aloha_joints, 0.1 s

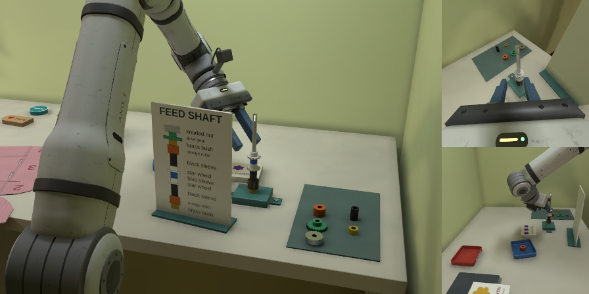R joints -21 30 95 -37 91 -40, 533 39 110, -22 -74 -64, -96 29 0, 36. Torso joints 357. Camera -267 -440 483, 77 51 -38, 56 -83 0
[-0.370, 0.528, 1.650, -0.651, 1.590, -0.701, 0.33, 0.357]

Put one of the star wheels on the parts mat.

[-0.363, 0.481, 1.726, -0.670, 1.555, -0.702, 0.33, 0.357]
